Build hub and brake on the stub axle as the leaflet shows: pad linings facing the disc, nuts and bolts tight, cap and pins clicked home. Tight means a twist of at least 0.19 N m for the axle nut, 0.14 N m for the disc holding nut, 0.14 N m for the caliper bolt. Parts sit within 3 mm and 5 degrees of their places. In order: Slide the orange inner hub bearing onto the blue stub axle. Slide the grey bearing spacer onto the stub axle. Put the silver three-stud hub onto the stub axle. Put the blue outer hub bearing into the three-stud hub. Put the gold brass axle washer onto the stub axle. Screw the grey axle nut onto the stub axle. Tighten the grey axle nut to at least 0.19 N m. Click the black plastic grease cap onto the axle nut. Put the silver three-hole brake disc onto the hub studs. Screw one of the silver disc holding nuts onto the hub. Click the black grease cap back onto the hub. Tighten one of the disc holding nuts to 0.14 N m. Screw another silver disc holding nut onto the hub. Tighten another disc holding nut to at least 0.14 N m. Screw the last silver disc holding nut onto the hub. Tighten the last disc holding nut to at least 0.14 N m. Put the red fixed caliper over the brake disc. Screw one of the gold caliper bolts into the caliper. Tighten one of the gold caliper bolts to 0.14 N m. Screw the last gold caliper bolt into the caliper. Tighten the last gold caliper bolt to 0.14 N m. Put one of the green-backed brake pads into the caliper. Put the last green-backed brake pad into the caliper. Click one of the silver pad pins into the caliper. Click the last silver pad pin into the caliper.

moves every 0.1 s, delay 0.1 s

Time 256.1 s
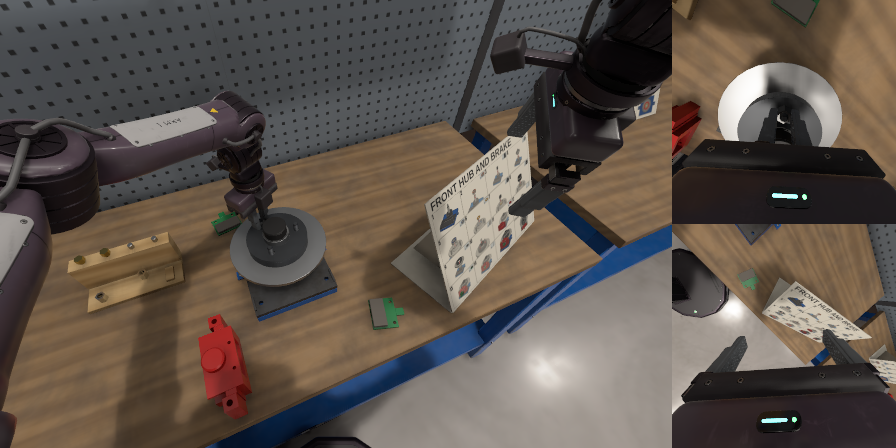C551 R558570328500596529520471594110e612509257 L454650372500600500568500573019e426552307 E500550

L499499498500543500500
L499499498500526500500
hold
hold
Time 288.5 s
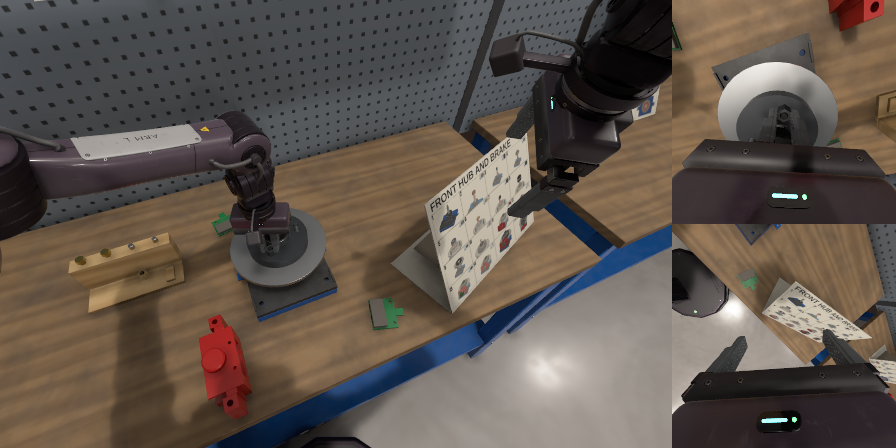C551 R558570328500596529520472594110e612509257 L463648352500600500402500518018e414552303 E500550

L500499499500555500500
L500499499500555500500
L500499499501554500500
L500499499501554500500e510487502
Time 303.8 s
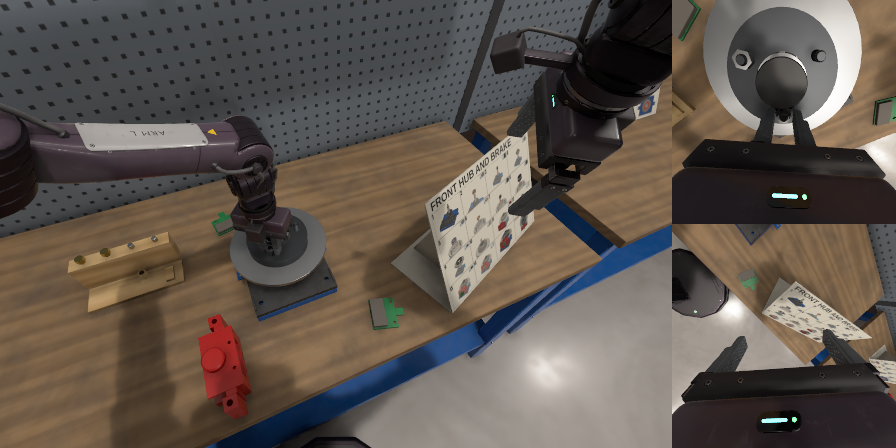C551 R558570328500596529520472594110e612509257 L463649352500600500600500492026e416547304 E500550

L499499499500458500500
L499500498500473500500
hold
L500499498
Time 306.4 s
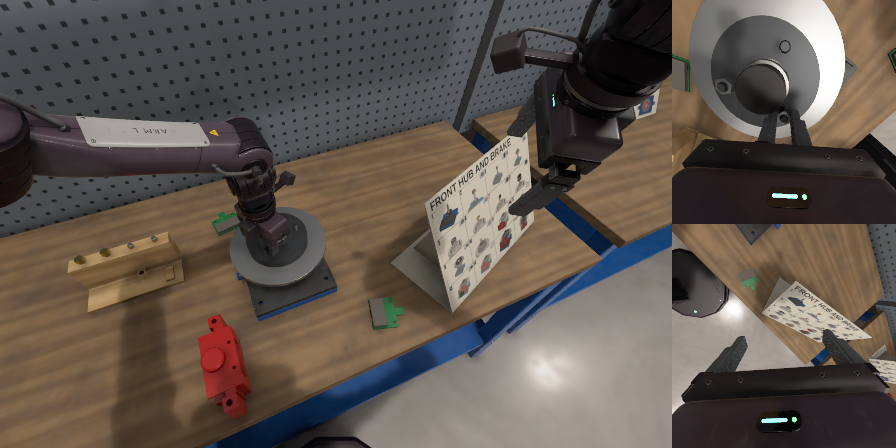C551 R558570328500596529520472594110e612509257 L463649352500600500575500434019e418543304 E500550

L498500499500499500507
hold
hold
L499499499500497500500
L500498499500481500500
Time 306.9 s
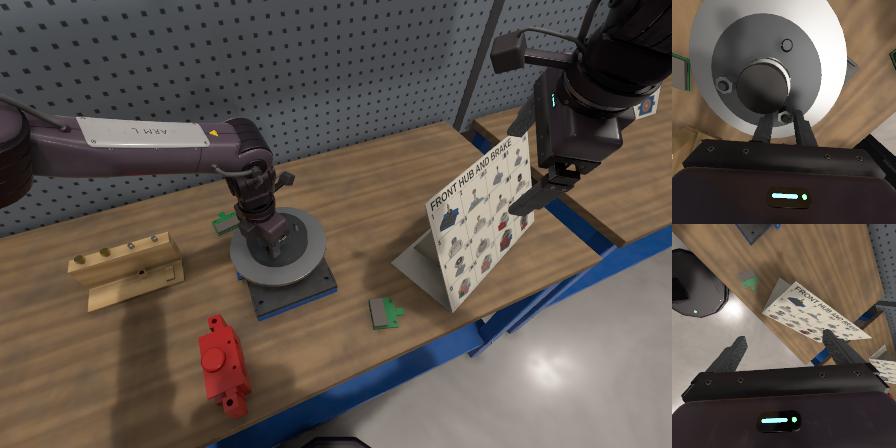C551 R558570328500596529520472594110e612509257 L462650352500600500577500436029e418543304 E500550

L500499499500463500500
L499500498500456500500
L499499498500455500500
L499499499500454500500
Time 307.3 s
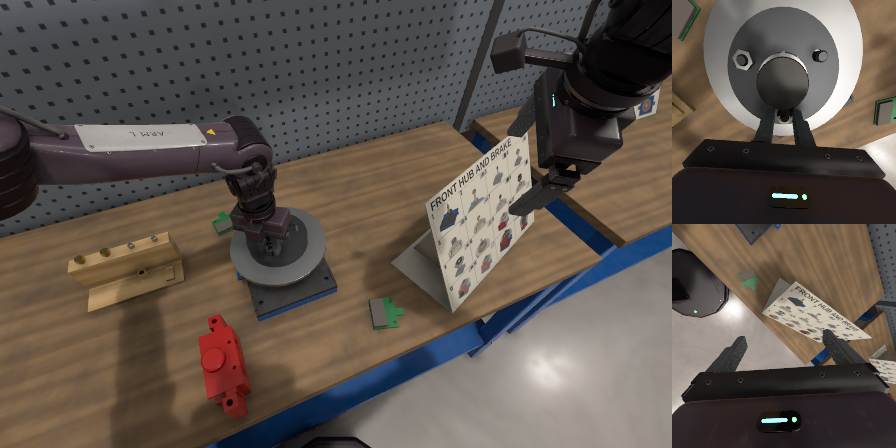C551 R558570328500596529520472594110e612509257 L462649352500600500600500492026e415548304 E500550

L500499499500458500500e500507501
L500500499500474500500
hold
hold
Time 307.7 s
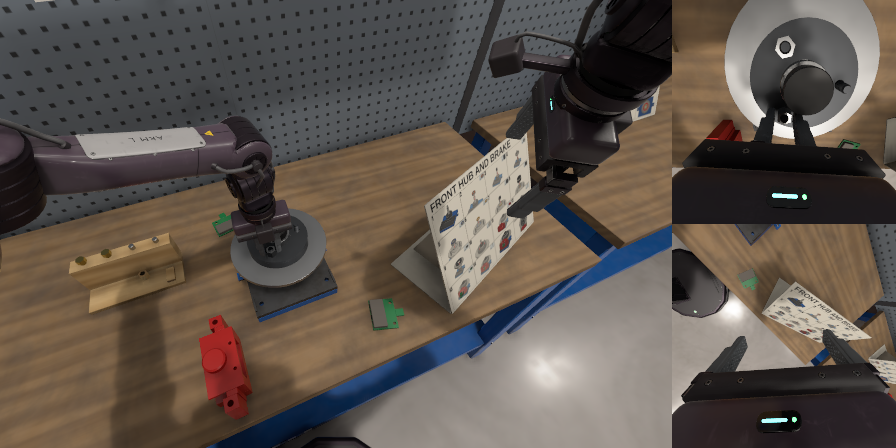C551 R558571328500596529520471594110e612510257 L463651352500600500594500533026e415551304 E500550

hold
L499498498
L499498498500500500475
hold
hold
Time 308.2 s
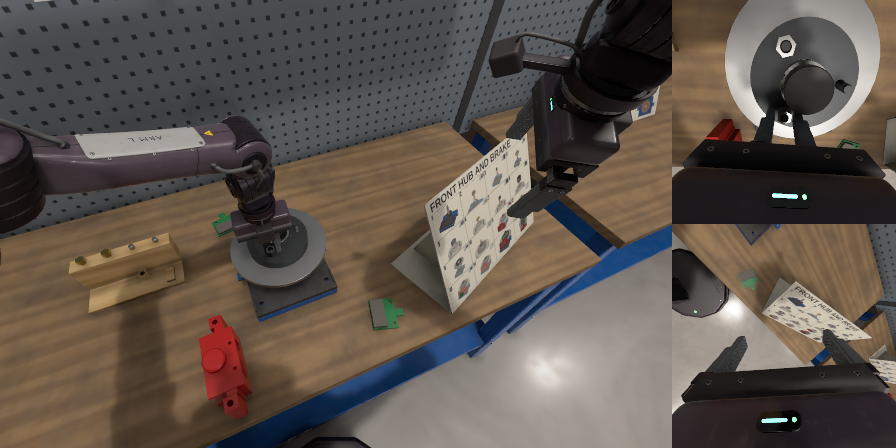C551 R558571328500596529520472594110e612510257 L462650352500600500595500533026e415551304 E500550

L500499499
hold
hold
L499499498500503500500
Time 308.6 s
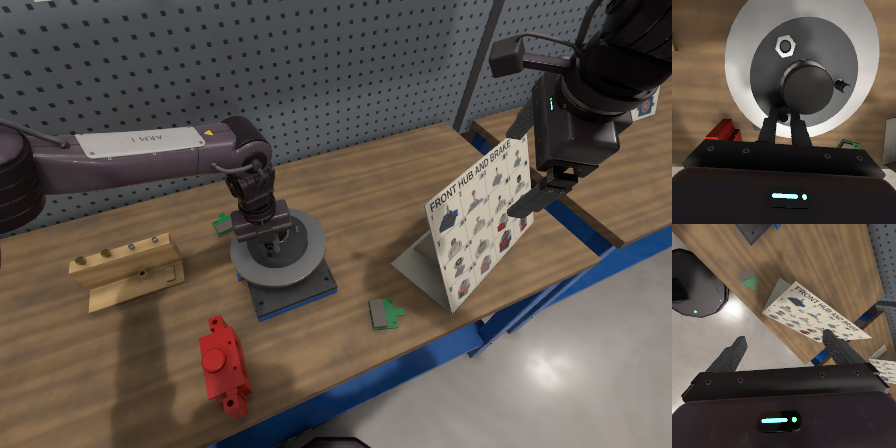C551 R558571328500596529520472594110e612510257 L463650352500600500595500533019e415551304 E500550

L499499498500519500500
L499499498500537500500
L499499498501544500500
L499499498501545500500
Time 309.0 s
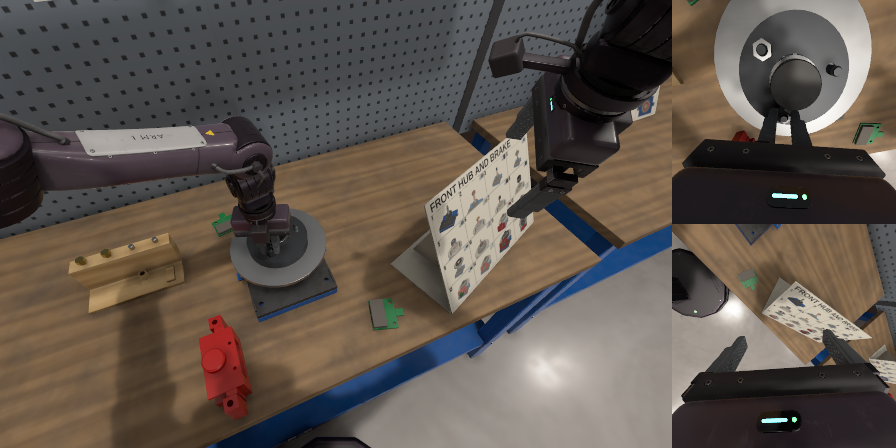C551 R558571328500596529520472594110e612510257 L463650352500600500599500487019e415548304 E500550

L499499498500546501500
L499499498500543501500e511489503
L499499498500526500500
L498499498500509500500
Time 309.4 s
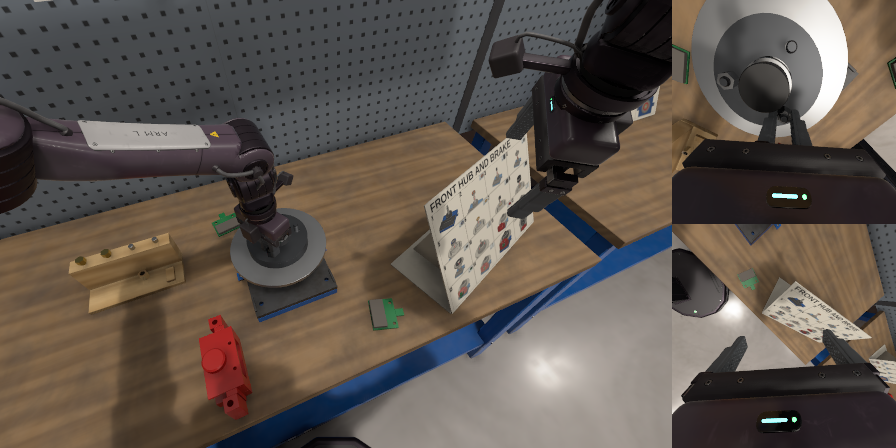C551 R558571328500596529520472594110e612510257 L463650352500600500576500435019e418544304 E500550

hold
hold
L498499498500499500510
L498499498500499500507
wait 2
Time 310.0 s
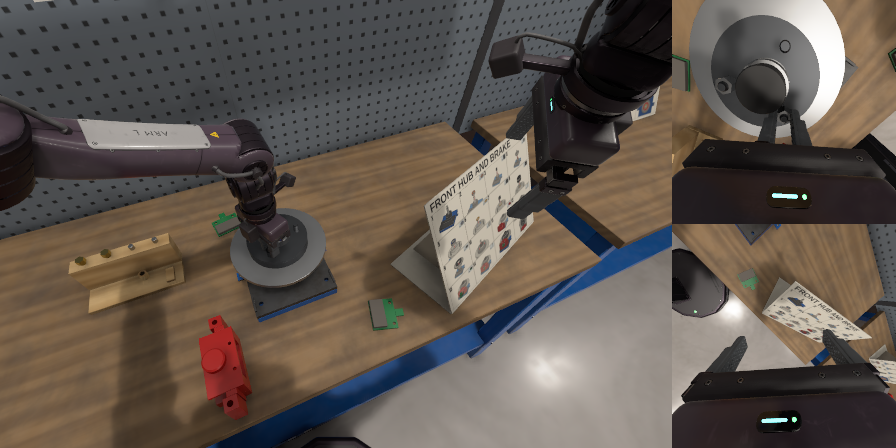C551 R558571328500596529520472594110e612510257 L463650352500600500575500434019e418544304 E500550

hold
hold
L500499500500497500500
L500499500500481500500
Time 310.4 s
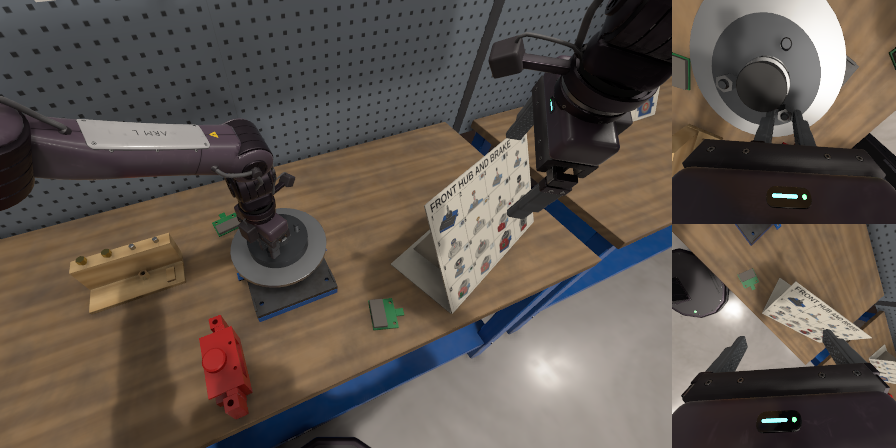C551 R558571328500596529520471594110e612510258 L463650352500600500577500436026e418544304 E500550

L500500499500463500500
L499500498500455500500
L499499499501455500500
L499499499500455500500e498509500
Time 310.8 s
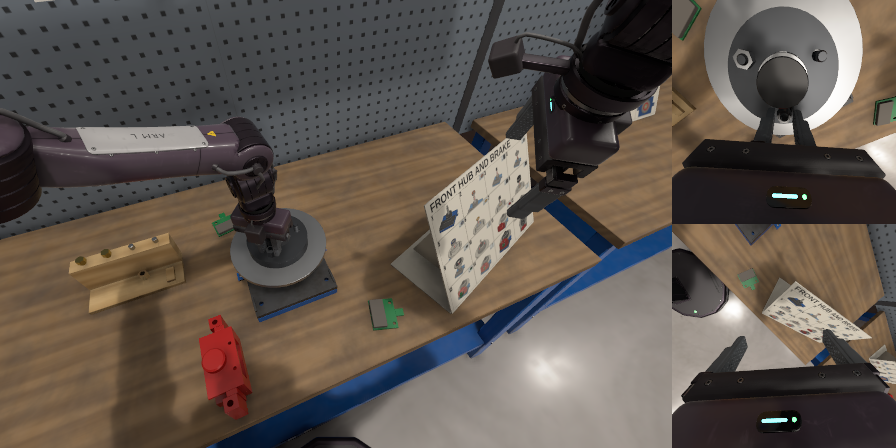C551 R558571328500596529520472594110e612510257 L463650352500600500600500492026e415549304 E500550

L500499498500457500500
L500498499500474500500
L499499499500491500500
hold
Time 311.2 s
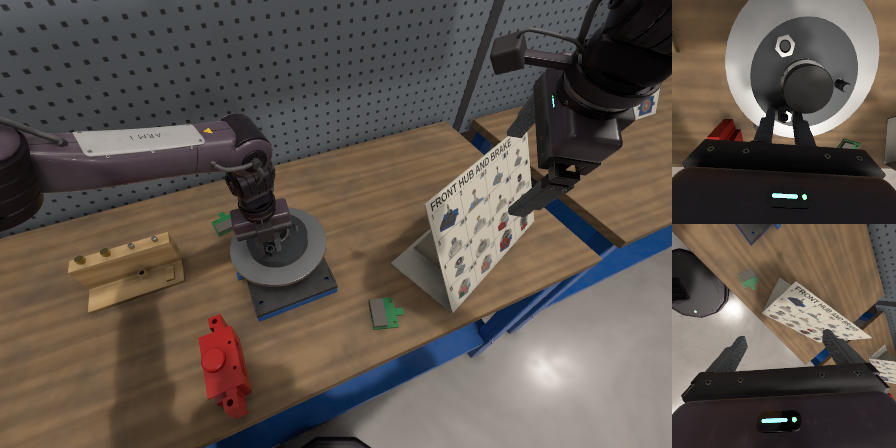C551 R558570328500596529520472594110e612509257 L462649352500600500594500533026e414550304 E500550

hold
L500500498
L500501498500501500475
hold
hold
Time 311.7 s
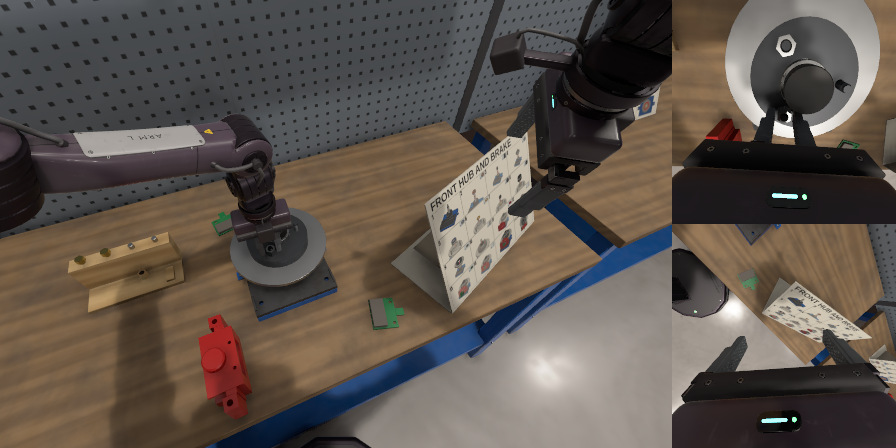C551 R558570328500596529520472594110e612509257 L463650352500600500595500532026e415550304 E500550

hold
hold
hold
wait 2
L501499499500513500500
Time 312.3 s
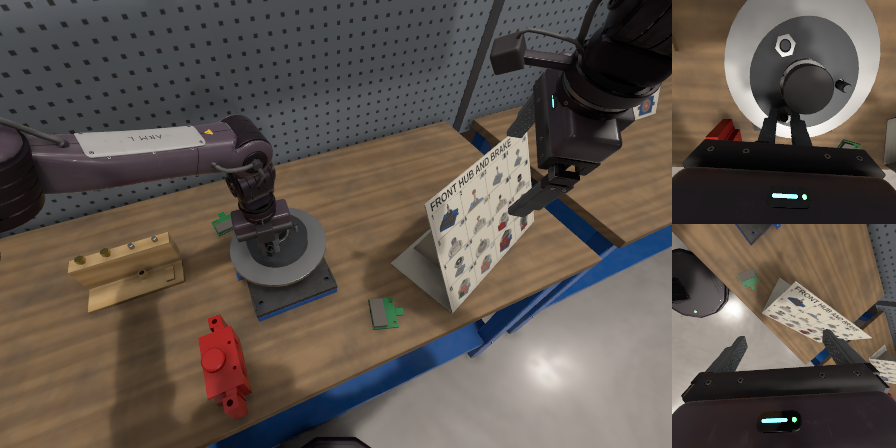C551 R558570328500596529520472594110e612509257 L463650352500600500595500532019e415550304 E500550

L502499499500527500500
L502499498500532500500
L502499498500532500500
L500499499500532500500
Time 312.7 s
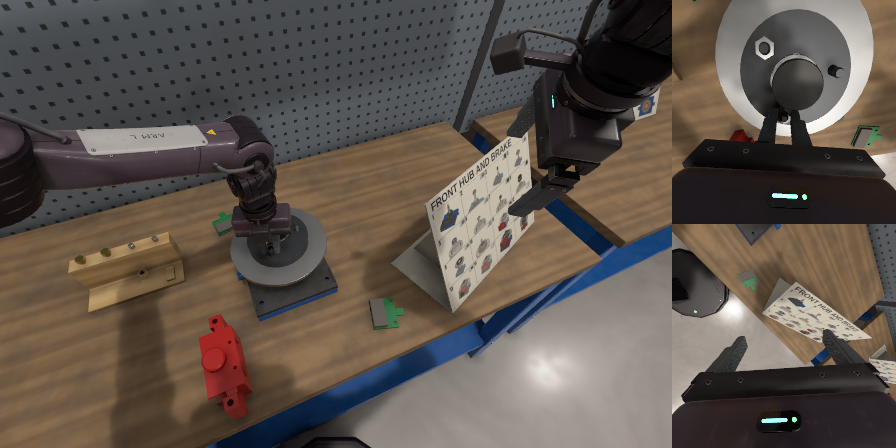C551 R559570328500596529520472594110e612509257 L463650352500600500600500496019e416548304 E500550

L499499499500531500500
L499499499500520500500
hold
hold
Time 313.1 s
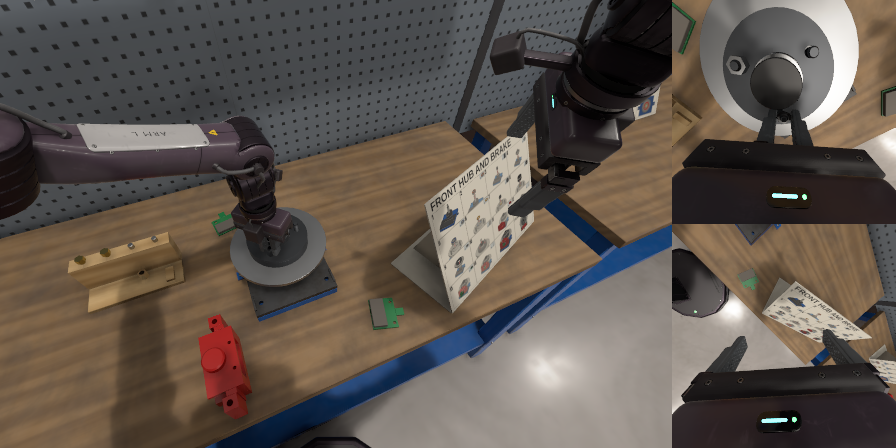C551 R558570328500596529520472594110e612509257 L463650352500600500593500462020e417546304 E500550

L499499499501501499510
L499499499500501500505
L499499499500501500500e505498502
hold
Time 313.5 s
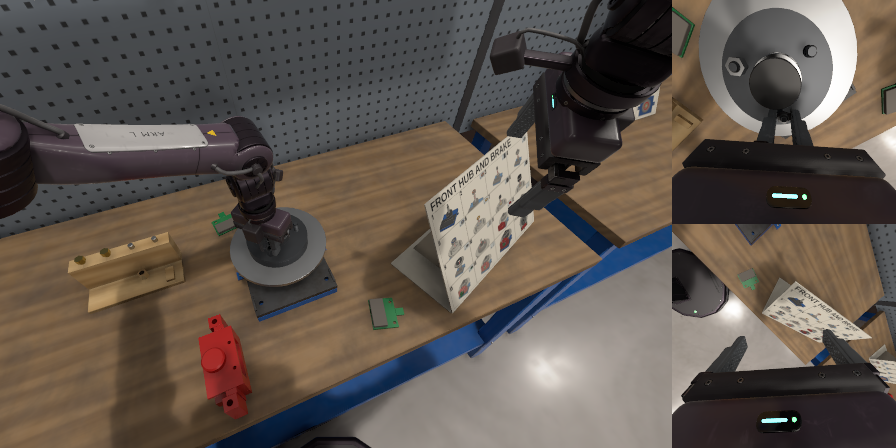C551 R558570328500596529520471594110e612509258 L463650352500600500592500462024e417545304 E500550

hold
hold
hold
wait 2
L500490498
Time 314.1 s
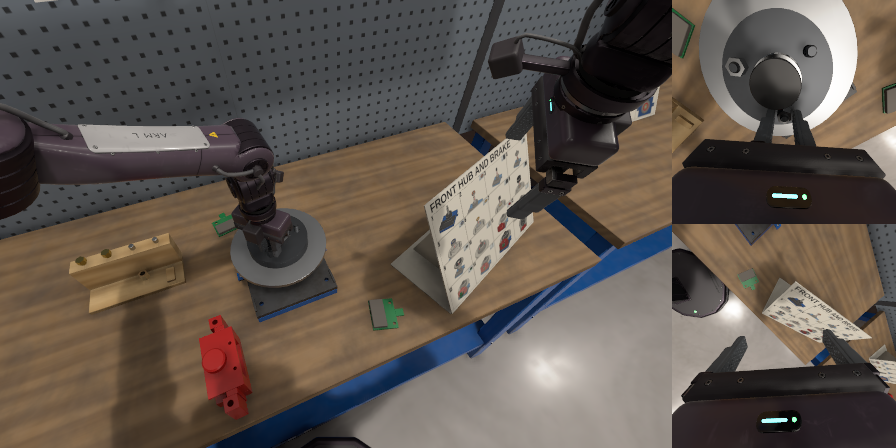C551 R558571328500596529520472594110e612510257 L463651352500600500592500461025e417546304 E500550

L500481498
L499473499
L497470499500497500517
L487476498500484500500
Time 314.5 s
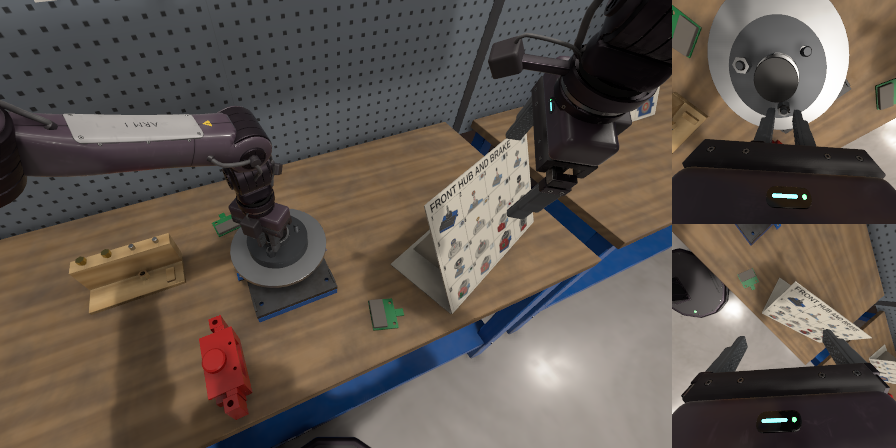C551 R558571328500596529520472594110e612510257 L463642352500600500592500462025e414541303 E500550

L476487498500470500500
L468497499500460500500
L464503498499454500500
L463504498500453500500e480507489
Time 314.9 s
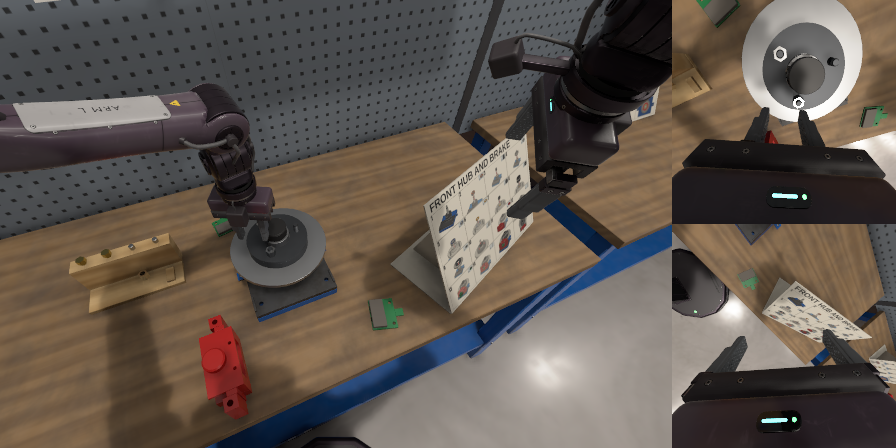C551 R558571328500596529520472594110e612510258 L452637352500600500600500510042e405543298 E500550

L463503498500453500500
L464502498500452500500
L464504498500452500500e484506489
L464504498500453500500e487502490
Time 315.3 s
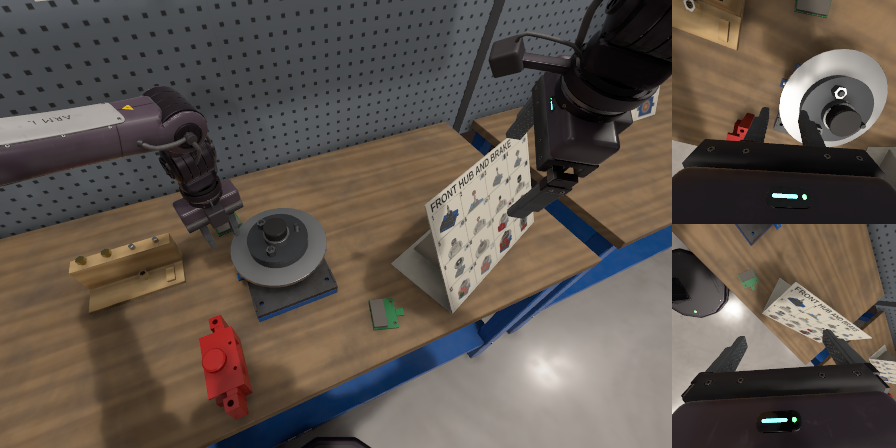C551 R559571328500596529520472594110e613509258 L436639352500600500567500574042e396545292 E500550

L464503498500452500500e488504490
L464503498500452500500e488507490
L464503498500453500500e490508491
L464503499500453500500e490507491
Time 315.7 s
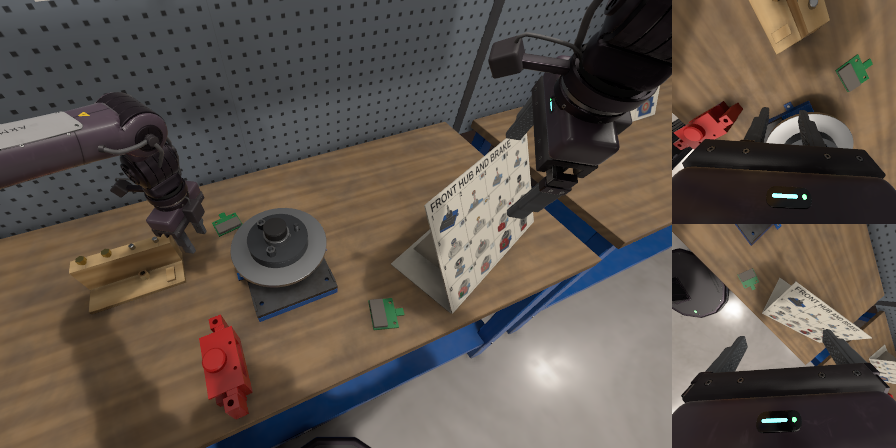C551 R559571328500596529520472594110e613510258 L420641352500600500500500600042e390548287 E500550

L464504498500452500500e492508492
L465503498500452500500e495505494
L464503498500452500500e497500496
L465502499500453500500
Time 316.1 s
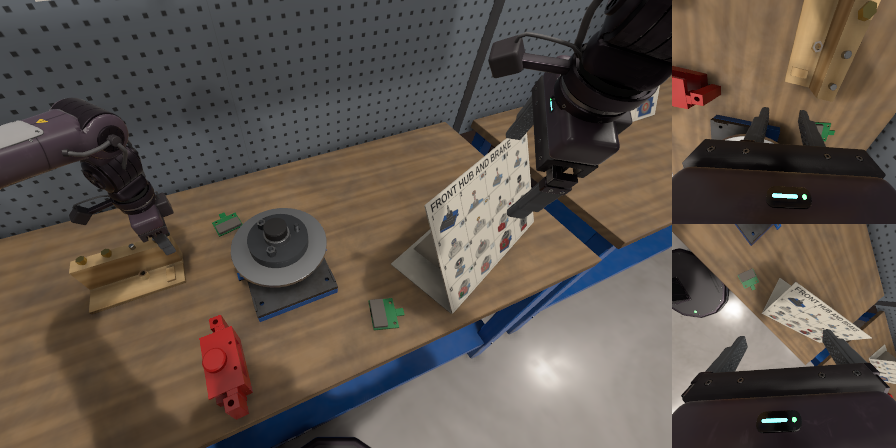C551 R559570328500596529520472594110e613509258 L404642351500600500433500574042e386548283 E500550

L465503498500453500500
L465504497500453500500
L465503498500454500500
L469506498500459500500
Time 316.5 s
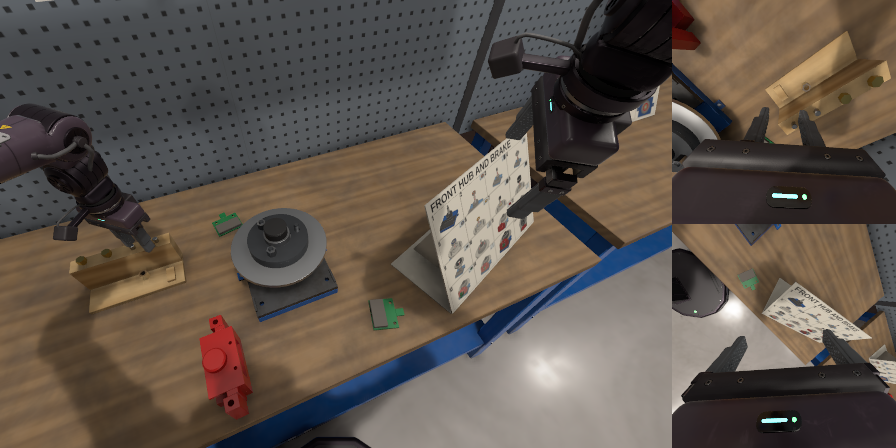C551 R559571328500596529520472594110e613510258 L388644351501600500401501511042e384553280 E500550

L476509498500466501500
L486512499500479501500
L495513499500492500500
L500509499500498500500
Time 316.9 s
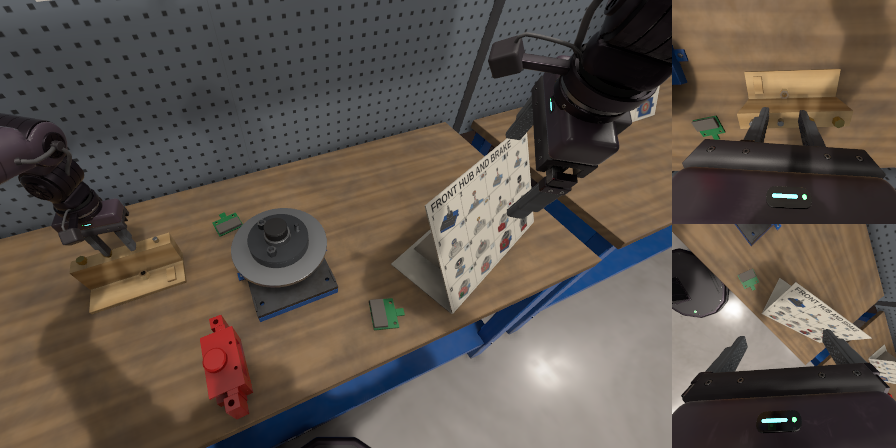C551 R559571328500596529520471594110e613510258 L379649351500600500405500469042e385556281 E500550

L501502499
hold
hold
hold
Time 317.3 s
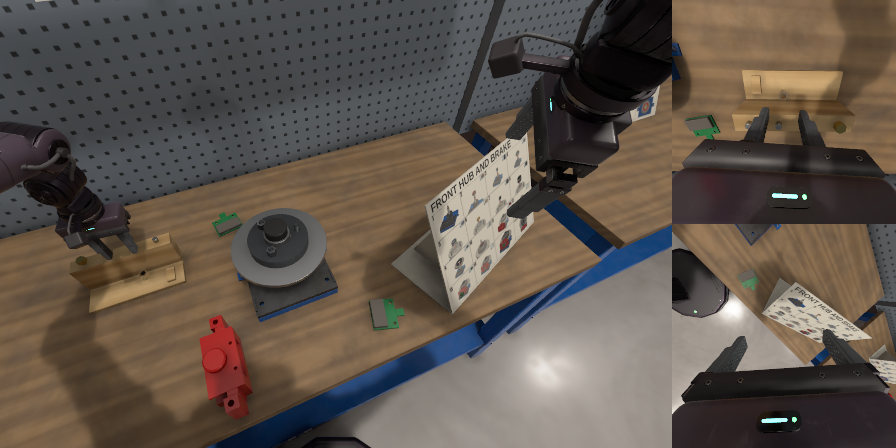C551 R559571328500596529520472594110e613510258 L379651351500600500405500468042e385557281 E500550

hold
L502498498
hold
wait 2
L501506498
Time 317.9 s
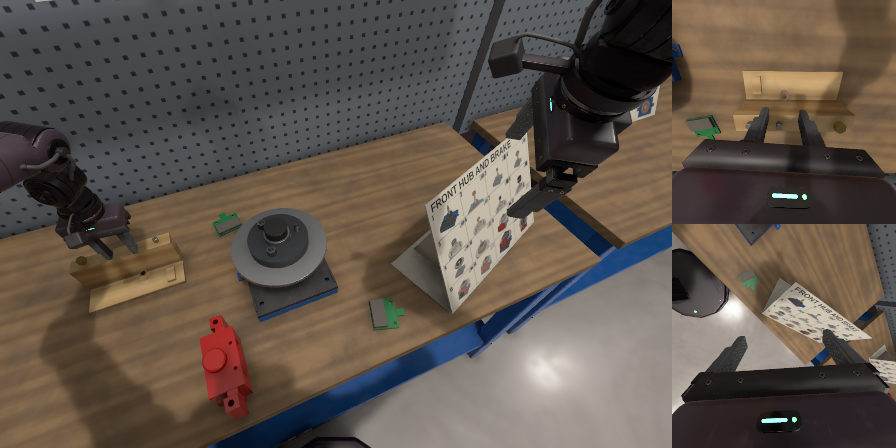C551 R559571328500596529520472594110e613510258 L379651351500600500405500468042e385557281 E500550

L502514498
L502521499
L501526500e510510510
L501529499
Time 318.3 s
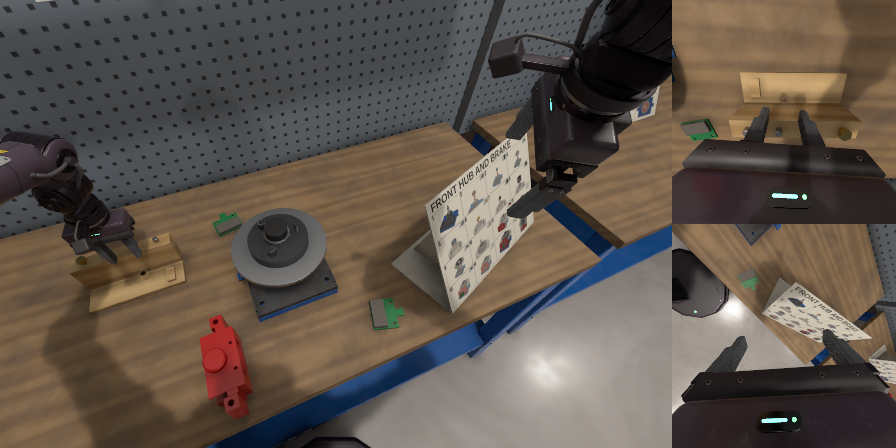C551 R559571328500596529520471594110e613510258 L379658351500600500405500468042e387560283 E500550

L501529499
L501527498
L501523498
L501516499
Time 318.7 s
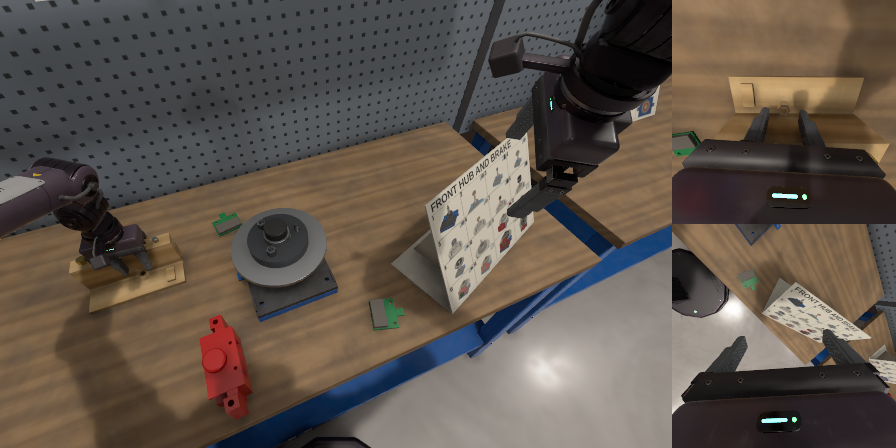C551 R559571328500596529520472594110e613510257 L379671351500600500405500468042e391567286 E500550

L501510499
L501505498
hold
hold
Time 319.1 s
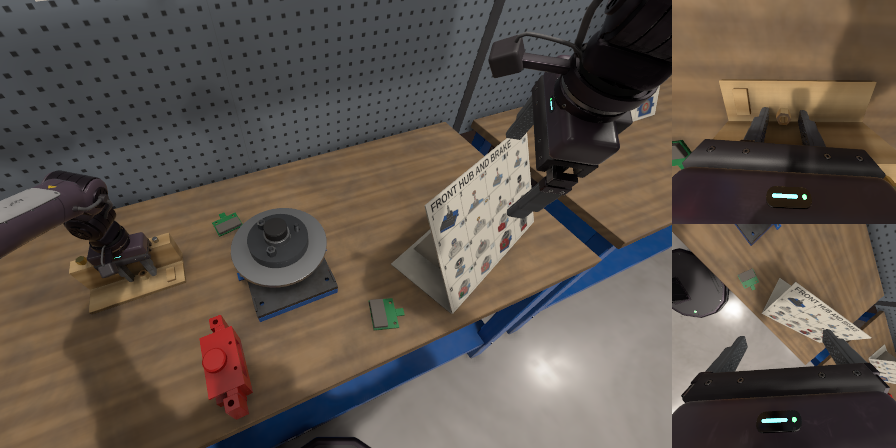C551 R559571328500596529520471594110e613510258 L379675351500600500405500468042e392569287 E500550

L500499499500501500460
L500499499500501500460
L501499499500500500460
hold
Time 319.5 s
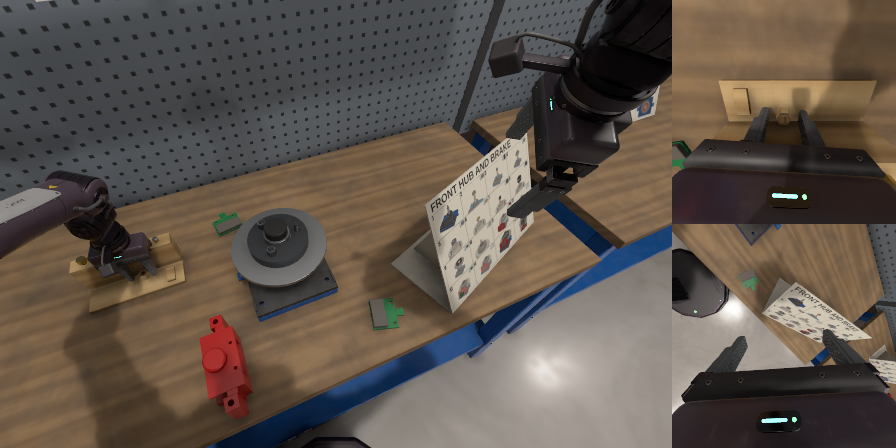C551 R559571328500596529520472594110e613510258 L379675351500600500405500469042e392569287 E500550

L501499498500500500462
hold
hold
hold
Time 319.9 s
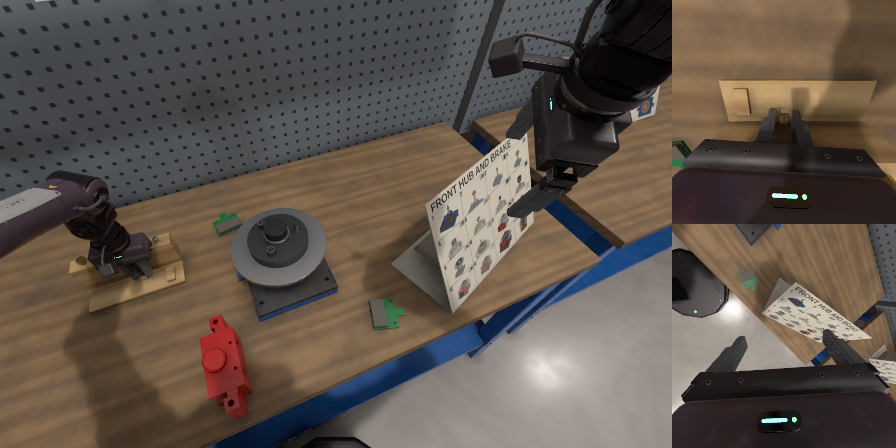C551 R559571328500596529520472594110e613510258 L379675351500600500405500469021e392569287 E500550

hold
hold
hold
hold
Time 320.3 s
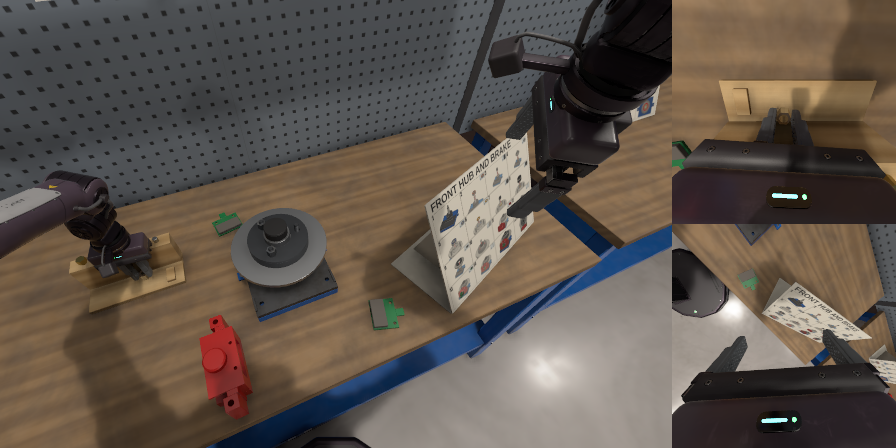C551 R559571328500596529520472594110e613510258 L379675351500600500405500469021e392569287 E500550

hold
L501491498
L501481498
L501474499
L501471498
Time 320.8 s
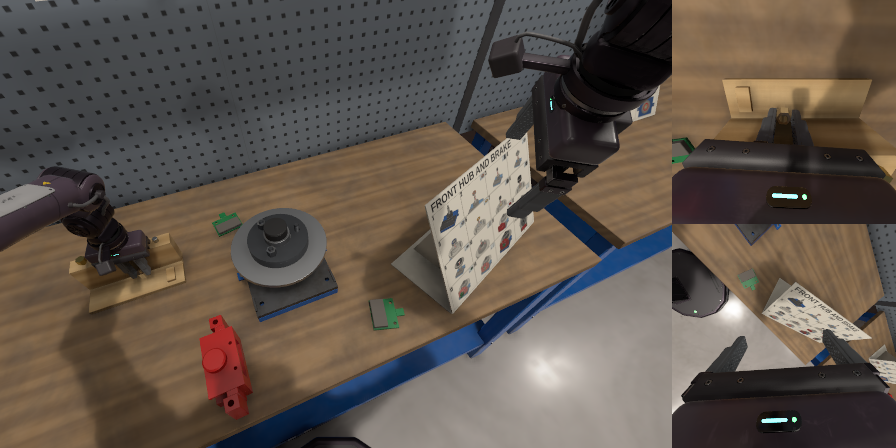C551 R559571328500596529520472594110e613510257 L379670351500600500405500469021e389565285 E500550

L501469498
L501469499
L501470499e497486499
L503470499e498484500
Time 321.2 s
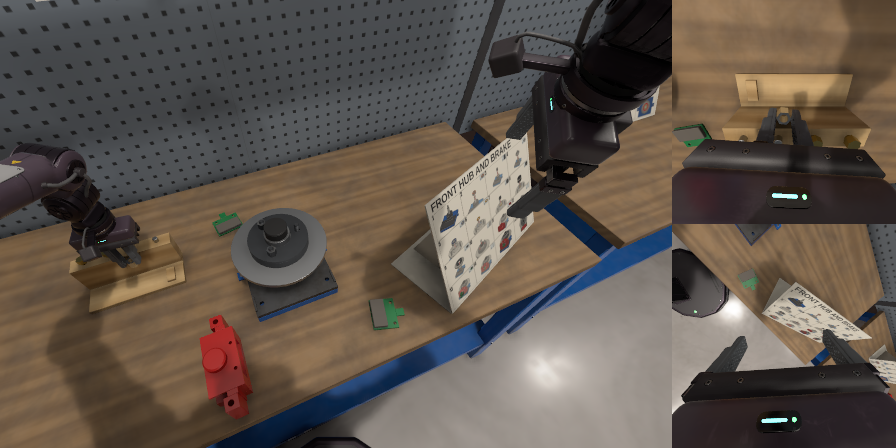C551 R559571328500596529520472594110e613510258 L379657351500600500405500469021e386558282 E500550

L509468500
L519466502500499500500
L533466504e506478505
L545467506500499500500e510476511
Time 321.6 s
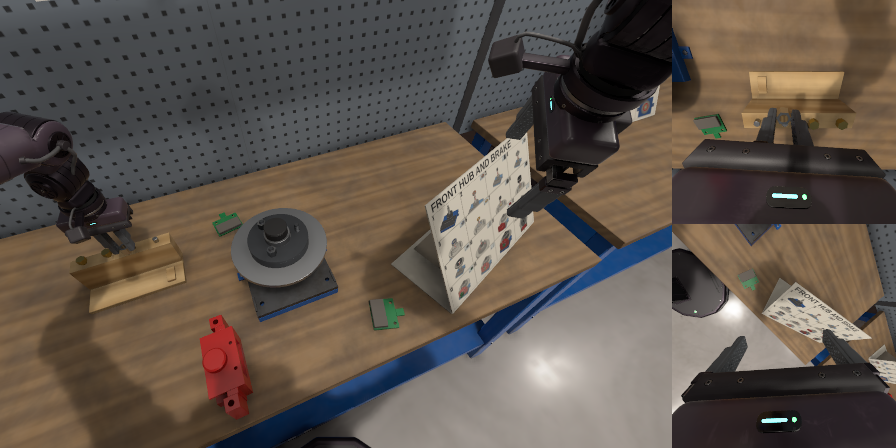C551 R559570328500596529520472594110e613510258 L385643352500600500405500468021e385550281 E500550

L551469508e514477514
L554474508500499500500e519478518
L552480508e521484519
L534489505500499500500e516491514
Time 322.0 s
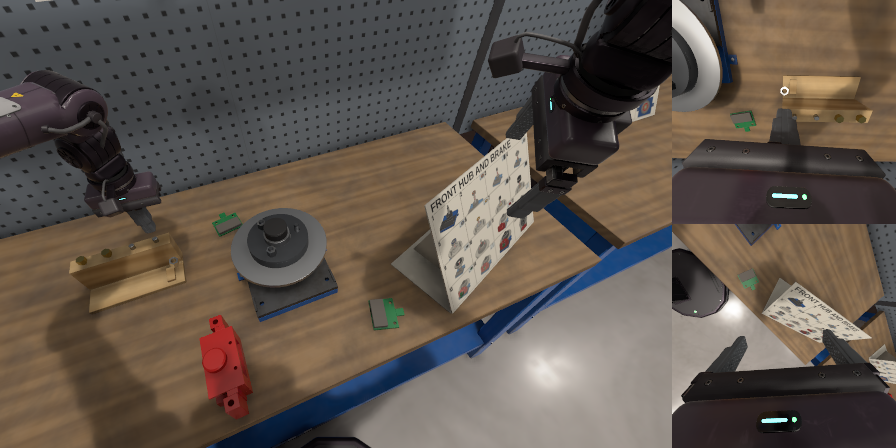C551 R559571328500596529520472594110e613510258 L407631356500600500406500467000e391541287 E500550

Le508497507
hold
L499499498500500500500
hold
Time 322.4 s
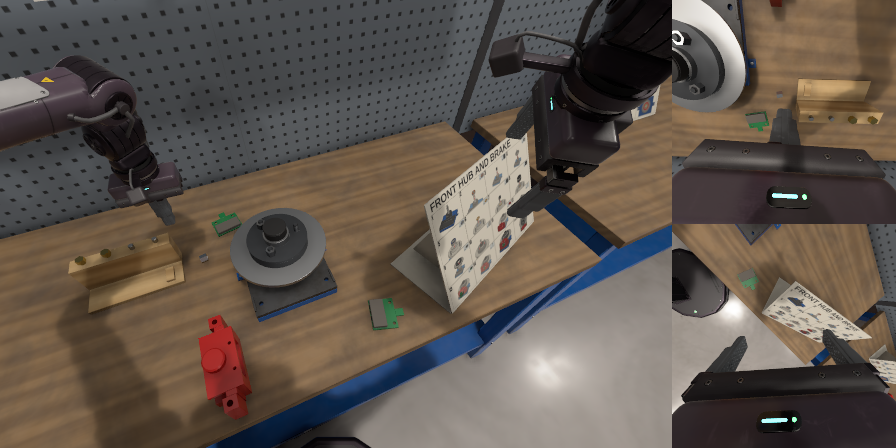C551 R559570328500596529520472594110e612509257 L412629357499600500406499466000e392540288 E500550

L501501499500502500500
L501507501500508500500
L500514503501517499540
L499522505501527499540
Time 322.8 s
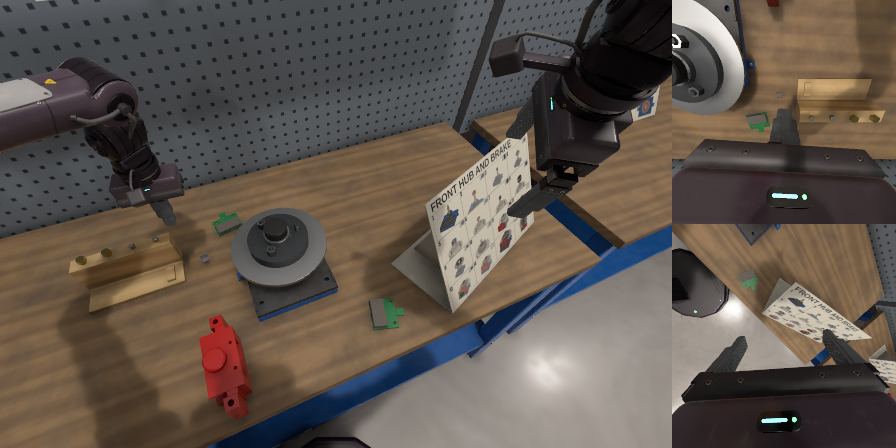C551 R558570328500596529520471594110e612509258 L413632358499600500403500475000e393541289 E500550

L499529506501535499540
L499534509502542498540
L499538509503546498540
L500539509503548499530e513524513
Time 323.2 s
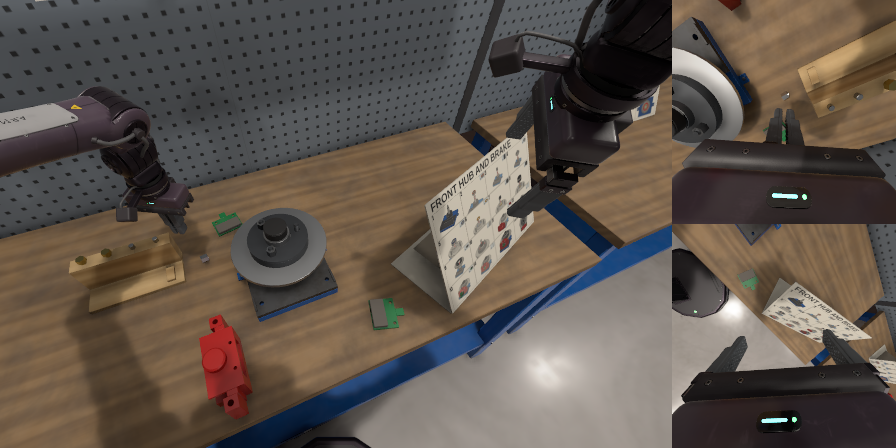C551 R559570328500596529520471594110e613509258 L412646361503600502405502531019e397547293 E500550

L500538509503546499500e515528514
L500536508504539499500e514527511
L499532505503529500500
L500525502502516500500
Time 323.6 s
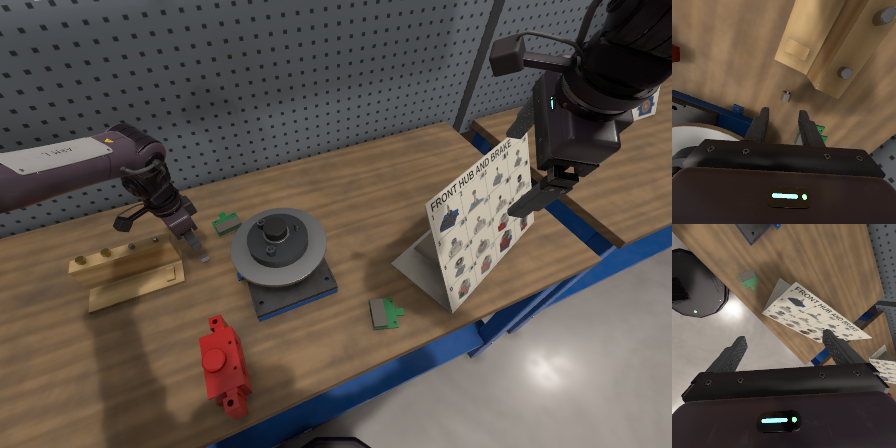C551 R559570328500596529520472594110e613509257 L412663365506600503442501581042e403557297 E500550

L500517500501506500500
L500507499
L501500498501500500500
hold
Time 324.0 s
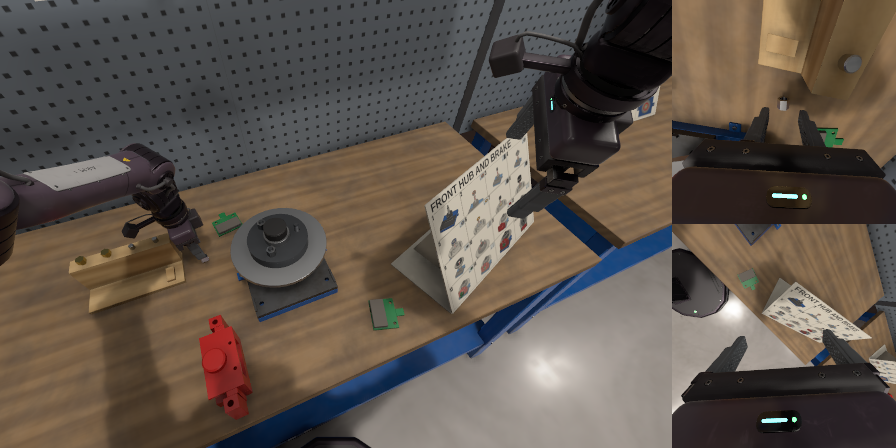C551 R559571328500596529520472594110e613510257 L412669366506600503450500587042e404560298 E500550

hold
L500506499
L501514499500499500500
L501519498500498500500
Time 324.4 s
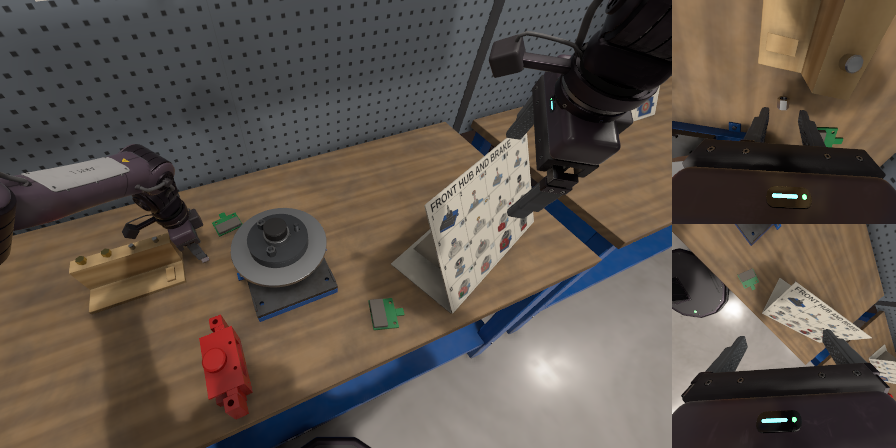C551 R559570328500596529520471594110e613510258 L412671366506600504450500587042e405563298 E500550

L501520498
L501517497
L501511498500500500500
L500504499
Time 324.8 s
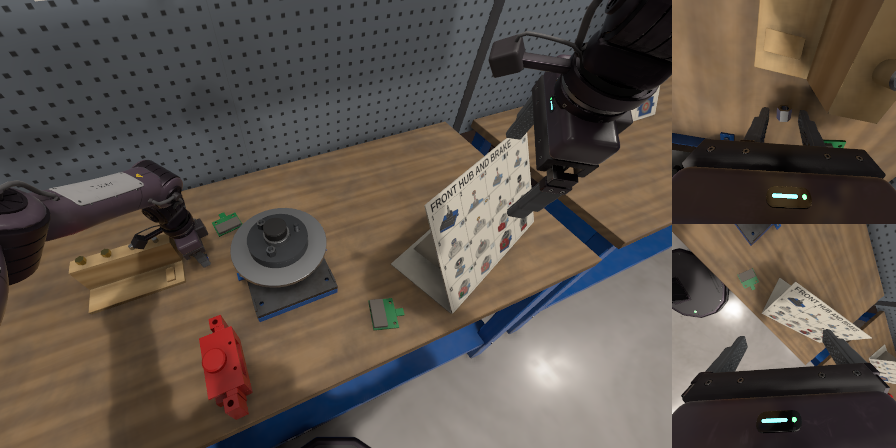C551 R559571328500596529520472594110e613510257 L412679366507600504449500586042e409568299 E500550

L500501498
hold
L500499498500500500460
L500498498500500500460
L500499498500500500460
hold
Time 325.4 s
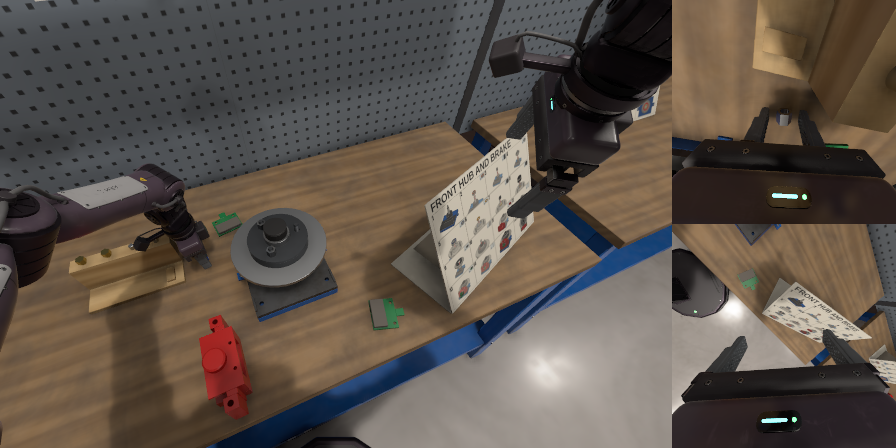C551 R559570328500596529520472594110e613510257 L412680366506600503449500586042e409569299 E500550

hold
L501498499500500501471
hold
L500499498
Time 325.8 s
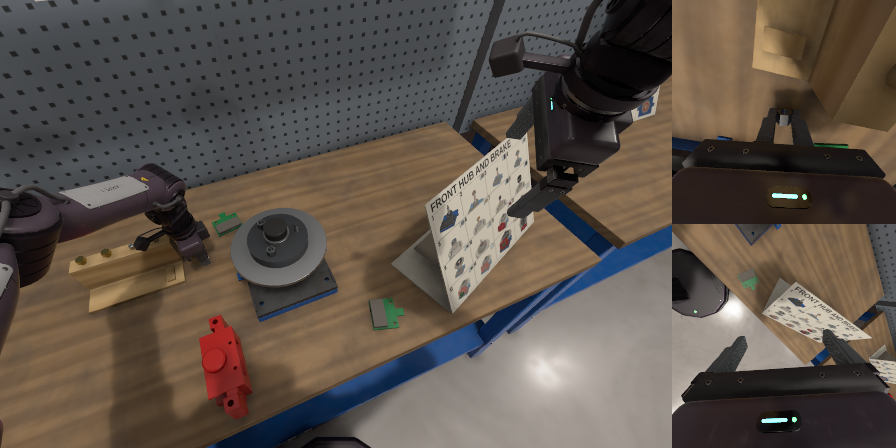C551 R559570328500596529520472594110e613510257 L412680366506600503449500586021e410568299 E500550

hold
L500499498
hold
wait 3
L500494498500498500500
